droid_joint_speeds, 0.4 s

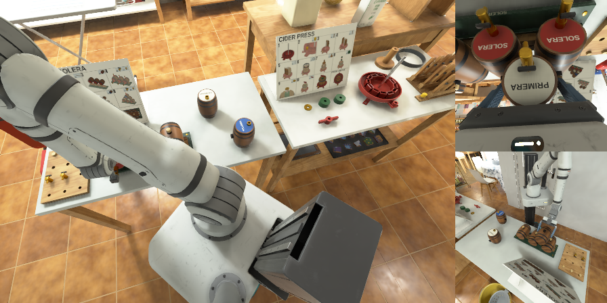R joints -17 41 132 62 -47 -7, 545 0 159, 59 -49 -64, 64 77 -1, 108. Torso joints 600. Base. Head -55 61. Camera -39 96 833, 28 -40 -87, -82 -57 0

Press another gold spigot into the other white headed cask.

[-0.08, -0.09, 0.07, 0.11, 0.00, -0.04, 0.02, 0.000, 0.000, 0.000, 0.000, 0.00, 0.00]
